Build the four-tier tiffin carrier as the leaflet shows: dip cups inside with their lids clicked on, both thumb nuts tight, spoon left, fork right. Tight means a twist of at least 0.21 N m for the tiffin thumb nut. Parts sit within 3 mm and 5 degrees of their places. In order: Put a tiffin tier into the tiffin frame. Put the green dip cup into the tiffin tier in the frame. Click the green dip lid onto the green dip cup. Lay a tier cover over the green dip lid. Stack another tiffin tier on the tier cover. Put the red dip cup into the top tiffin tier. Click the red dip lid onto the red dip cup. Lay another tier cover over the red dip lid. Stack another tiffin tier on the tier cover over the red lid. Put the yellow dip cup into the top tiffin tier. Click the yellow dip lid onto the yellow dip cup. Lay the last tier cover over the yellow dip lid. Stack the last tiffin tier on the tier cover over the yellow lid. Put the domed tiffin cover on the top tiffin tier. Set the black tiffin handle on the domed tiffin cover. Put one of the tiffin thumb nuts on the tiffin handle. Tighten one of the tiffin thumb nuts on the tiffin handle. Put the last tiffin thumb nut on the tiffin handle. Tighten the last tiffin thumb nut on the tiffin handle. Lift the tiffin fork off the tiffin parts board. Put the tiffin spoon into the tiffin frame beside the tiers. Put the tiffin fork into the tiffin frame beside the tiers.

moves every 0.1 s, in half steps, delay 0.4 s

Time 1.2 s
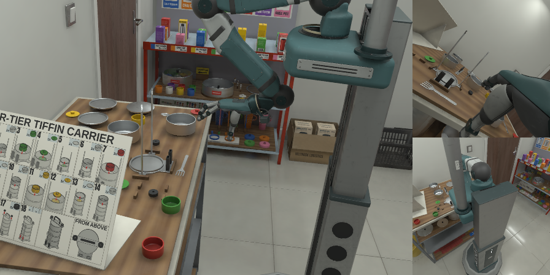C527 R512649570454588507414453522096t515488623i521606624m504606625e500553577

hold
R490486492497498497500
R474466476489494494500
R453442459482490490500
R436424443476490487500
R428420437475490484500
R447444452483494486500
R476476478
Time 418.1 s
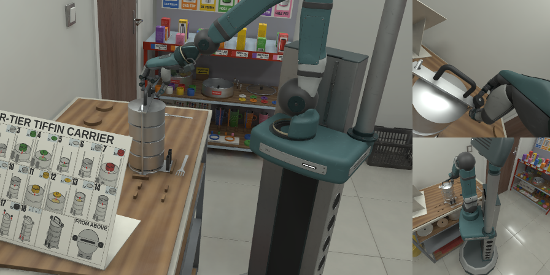C527 R459620568472596507407471524021t515522624i515572625m506544575e569524543

Rt500504500i500495500
Rt500504500i500495500
Ri500495500
Rt500498500i500495500
R500500500i500494500
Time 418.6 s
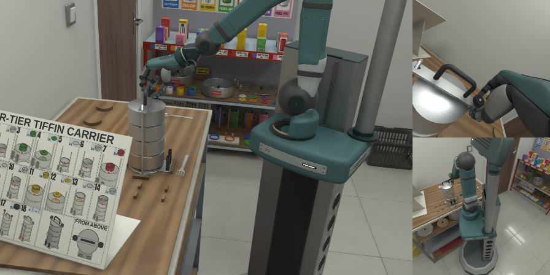C527 R459620568472596507408471524017t516524624i515569626m506544574e569524543

Rt500509498i501490497m500500499
Rt501520495i503481493m500500497
Rt503530490i505473487
Rt504531488i506470485m500500497
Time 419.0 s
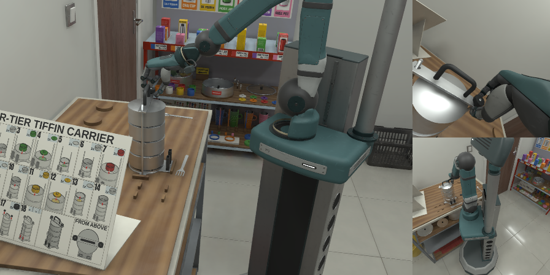C527 R459620568472596507408471524014t515525624i515564626m506544574e569524543

Rt504532487i506469484m500500497
Rm500500497
Rm500500497
Rm500500497
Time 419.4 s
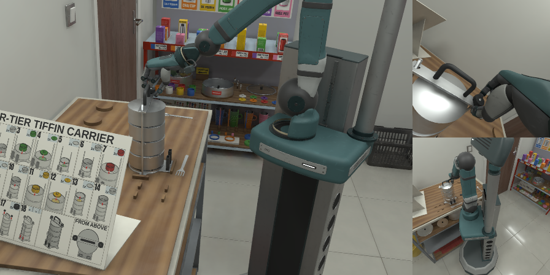C527 R459620568472596507407471525009t515529624i516562625m506544572e569524543

Rt503523492i504476490
Rt501508498i501491497m500500501
Rt500499500i499501500
Rt500497500i499503500
Rt500495500i500504500
Rt500494500i500507500m500500502
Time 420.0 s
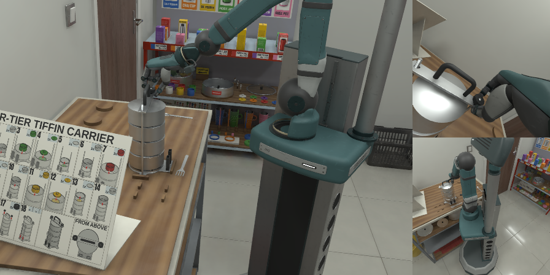C527 R459620568472596507407471525009t515529624i517562625m506544567e569524543

Rm500499503
Rt501498501m500499504
R500500500500500498500i500501500
R500498500495502493500m500500502
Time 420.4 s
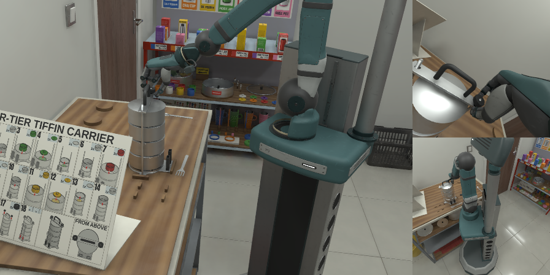C527 R459620568472596507407471524015t515525624i516566625m506544569e569524543

R498496502493504486500t500501500
R496494501490504481500
R496494501490506481500
R498494502490506481500m500500501
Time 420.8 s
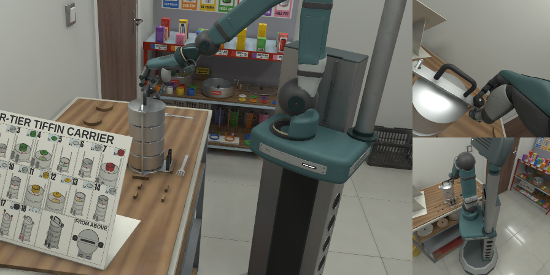C527 R459620568473596507407472524020t515522625i515571626m506543573e569524543

R497496503490506481500
R497496503490506481500
R498496502492506482500
R498496502494504489500
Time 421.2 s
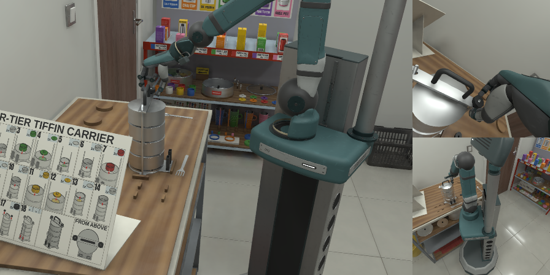C527 R459619568485599500406485529020t515523625i515571626m506543574e568524544

hold
hold
hold
hold
